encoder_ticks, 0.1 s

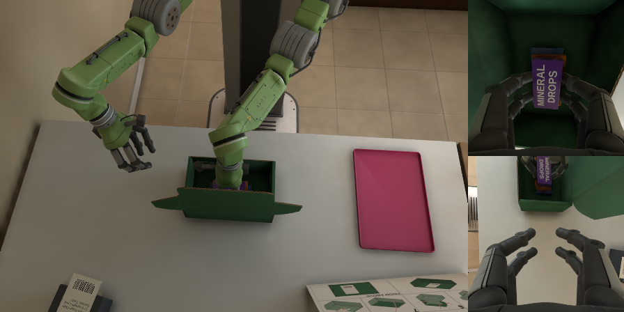R joints 23 -1 86 22 75 -131 30, 561 -280 1030, 19 41 -89, 98 0 21, 31, tips 19 -24 147, 18 24 147, -18 24 147, -18 -23 147. L joints -28 24 45 27 34 -111 64, 586 -58 911, 9 0 -100, -100 0 -9, 39, tips 18 28 146, 18 -26 146, -18 -26 146, -18 28 145. Torso joints 763. Base. Camera 966 -10 1932, -43 -4 -90, -7 100 -1
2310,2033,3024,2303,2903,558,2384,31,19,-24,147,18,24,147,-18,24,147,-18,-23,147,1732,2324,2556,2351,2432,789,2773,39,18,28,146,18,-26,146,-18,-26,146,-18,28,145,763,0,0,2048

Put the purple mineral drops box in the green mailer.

2310,2037,3022,2301,2903,558,2384,25,19,-22,147,18,22,147,-18,22,147,-18,-21,147,1733,2317,2548,2356,2424,804,2766,26,18,29,146,18,-27,146,-18,-27,146,-18,29,146,763,0,0,2048
